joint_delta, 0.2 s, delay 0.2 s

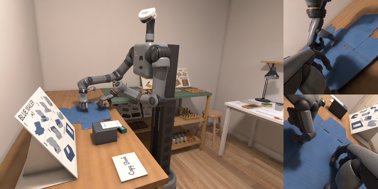R joints 21 38 -35 96 72 -66 -53, 507 -126 2, 1 1 -100, 11 99 1, 28, tips 17 16 108, 27 77 109, 6 44 75, -13 40 66. L joints -1 6 -68 101 -37 -76 66, 369 -96 16, 11 0 -99, -99 10 -11, 29, tips 17 -15 109, 27 -77 109, 6 -44 75, -13 -40 67. Torso joints 747. Base. Camera 551 1112 452, -37 -89 -25, -93 37 4

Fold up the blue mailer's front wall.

R503488488469497508483507t499498503i501510505m500500500r500500499 L518493514516496495483484t500494496i500500500m500500500r500500500 T499 B500500500
